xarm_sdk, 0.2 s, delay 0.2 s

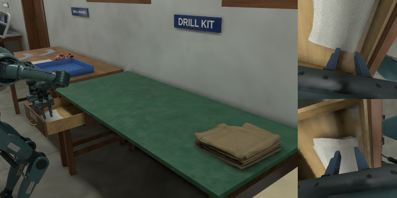R 261 -140 738, 8 0 -100, -100 -1 -8, 34. L 263 38 737, 9 0 -100, -100 1 -9, 36. Base. Camera -296 -2017 1519, 56 75 -35, 79 -61 -4
right.set_servo_cartesian([261.0, -139.8, 737.7, -175.5, -0.2, -89.6])
right.set_gripper_position(263)
left.set_servo_cartesian([263.0, 38.4, 737.1, -175.0, -0.1, -90.4])
left.set_gripper_position(275)
base.move(0.0, 0.0, 0.0)

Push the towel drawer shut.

right.set_servo_cartesian([272.1, -139.9, 787.8, -176.6, -0.4, -89.6])
right.set_gripper_position(286)
left.set_servo_cartesian([273.3, 38.5, 786.9, -176.5, -0.1, -90.4])
left.set_gripper_position(298)
base.move(-0.2, -0.1, 0.0)
